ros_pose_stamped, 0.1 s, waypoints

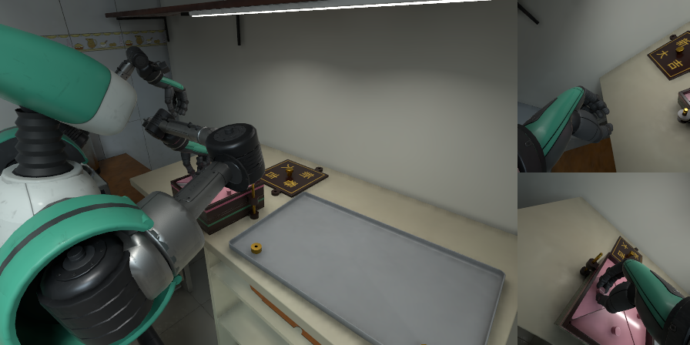R 456 226 102, 0 3 -100, 100 9 1, 6, tips 15 36 124, 24 57 124, 7 55 125, -10 43 57, -22 41 52. L 529 430 245, 1 0 -100, -98 -18 -1, 18, tips 15 -30 124, 21 -63 125, 4 -63 125, -12 -64 121, -28 -65 109. Base. Camera 37 -533 529, 59 66 -46, 73 -68 -3
right_pose: {position: {x: 0.4564, y: 0.2256, z: 0.1016}, orientation: {x: -0.675, y: -0.738, z: -0.013, w: 0.010}}
right_gripper: {position: 0.0057}
right_thumb: {thumb_x: 0.0147, thumb_y: 0.0357, thumb_z: 0.1241}
right_index: {index_x: 0.0236, index_y: 0.0575, index_z: 0.1245}
right_middle: {middle_x: 0.0065, middle_y: 0.0552, middle_z: 0.1247}
right_ring: {ring_x: -0.0098, ring_y: 0.0426, ring_z: 0.0574}
right_little: {little_x: -0.0219, little_y: 0.0409, little_z: 0.0520}
left_pose: {position: {x: 0.5285, y: 0.4300, z: 0.2447}, orientation: {x: -0.767, y: 0.642, z: -0.004, w: 0.002}}
left_gripper: {position: 0.0182}
left_thumb: {thumb_x: 0.0152, thumb_y: -0.0300, thumb_z: 0.1244}
left_index: {index_x: 0.0214, index_y: -0.0631, index_z: 0.1253}
left_middle: {middle_x: 0.0040, middle_y: -0.0633, middle_z: 0.1252}
left_ring: {ring_x: -0.0122, ring_y: -0.0639, ring_z: 0.1214}
left_little: {little_x: -0.0276, little_y: -0.0653, little_z: 0.1093}
base: {forward: 0.0000, left: 0.0000, turn_left: 0.000}

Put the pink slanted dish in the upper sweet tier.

right_pose: {position: {x: 0.4549, y: 0.2270, z: 0.0916}, orientation: {x: -0.672, y: -0.740, z: -0.012, w: 0.008}}
right_gripper: {position: 0.0000}
right_thumb: {thumb_x: 0.0160, thumb_y: 0.0424, thumb_z: 0.1224}
right_index: {index_x: 0.0228, index_y: 0.0540, index_z: 0.1232}
right_middle: {middle_x: 0.0064, middle_y: 0.0530, middle_z: 0.1238}
right_ring: {ring_x: -0.0100, ring_y: 0.0420, ring_z: 0.0573}
right_little: {little_x: -0.0216, little_y: 0.0409, little_z: 0.0519}
left_pose: {position: {x: 0.5294, y: 0.4301, z: 0.2445}, orientation: {x: -0.765, y: 0.644, z: -0.005, w: 0.000}}
left_thumb: {thumb_x: 0.0150, thumb_y: -0.0292, thumb_z: 0.1240}
left_index: {index_x: 0.0214, index_y: -0.0629, index_z: 0.1252}
left_middle: {middle_x: 0.0031, middle_y: -0.0642, middle_z: 0.1251}
left_ring: {ring_x: -0.0121, ring_y: -0.0633, ring_z: 0.1214}
left_little: {little_x: -0.0276, little_y: -0.0650, little_z: 0.1093}
